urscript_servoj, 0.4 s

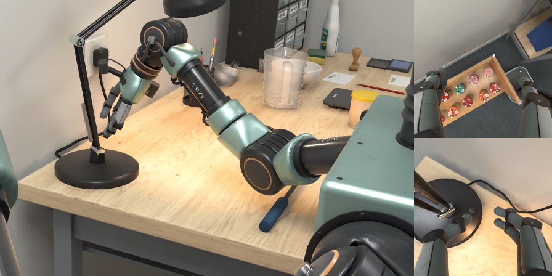R joints 53 27 76 -156 100 -128, 693 -438 82, 51 -3 -86, 44 -85 29, 39, tips 0 -29 145, 12 28 147, -12 28 147. L joints 36 92 122 110 -96 94, 400 368 216, 33 -20 -92, -53 -85 -1, 126, tips 0 75 145, 12 -74 147, -12 -74 147. Torso joints 598. Camera 33 702 570, 34 -87 -36, -92 -38 7
servoj([0.9305, 0.4729, 1.3273, -2.7305, 1.7369, -2.2415]) # right
rq_move(176) # right
set_thumb([0.000, -0.029, 0.145]) # right
set_index([0.012, 0.028, 0.147]) # right
set_middle([-0.012, 0.028, 0.147]) # right
servoj([0.6218, 1.6030, 2.1380, 1.9153, -1.6759, 1.6490]) # left
rq_move(0) # left
set_thumb([0.000, 0.075, 0.145]) # left
set_index([0.012, -0.074, 0.147]) # left
set_middle([-0.012, -0.074, 0.147]) # left
set_torso([0.598])

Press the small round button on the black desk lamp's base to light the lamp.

servoj([0.9290, 0.5508, 1.5314, -2.6351, 1.8763, -2.1648]) # right
rq_move(72) # right
set_thumb([0.000, -0.058, 0.145]) # right
set_index([0.012, 0.057, 0.147]) # right
set_middle([-0.012, 0.057, 0.147]) # right
servoj([0.6107, 1.6244, 2.1392, 1.9267, -1.6565, 1.6433]) # left
